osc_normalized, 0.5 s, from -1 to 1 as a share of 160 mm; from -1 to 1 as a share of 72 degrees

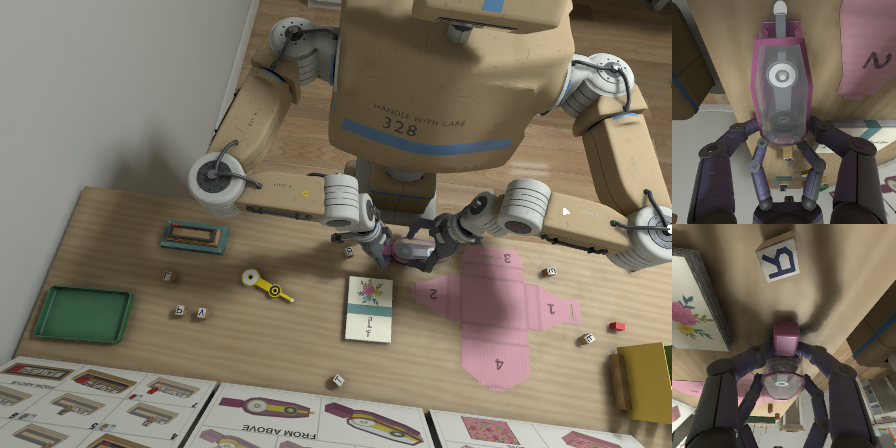R 291 -43 820, -3 41 -91, -100 -9 0, 18, tips 0 -16 144, 0 19 145. L 286 14 839, 4 -42 -91, 100 9 0, 49, tips 0 33 145, 0 -33 146. Base. Camera 597 -161 1693, -38 -1 -92, -11 99 4

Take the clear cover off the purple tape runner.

[0.001, -0.001, 0.012, 0.000, 0.000, 0.000, 0.94, 0.000, -0.024, 0.022, 0.000, 0.027, 0.031, 0.007, -0.001, 0.046, 0.000, 0.000, 0.000, 0.46, 0.000, 0.006, 0.003, 0.000, -0.006, 0.007, 0.000, 0.000, 0.000]
